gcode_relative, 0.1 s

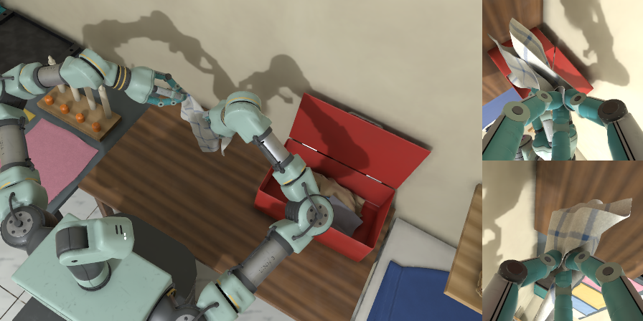R 533 13 285, 32 43 -85, -94 28 -21, 3, tips 0 -9 148, 6 6 148, -9 6 148. L 517 123 341, 55 -66 -50, 83 49 26, 0, tips 0 9 148, 5 -5 147, -5 -5 148. Base. Camera -84 -304 1232, 49 18 -85, 49 -87 10

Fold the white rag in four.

T1 G91 G1 X-1.0 Y1.7 Z-3.0 A1.1 B-0.2 C-0.5 S16.6
T2 G91 G1 X0.8 Y1.5 Z3.1 A2.0 B0.4 C0.1 S18.9
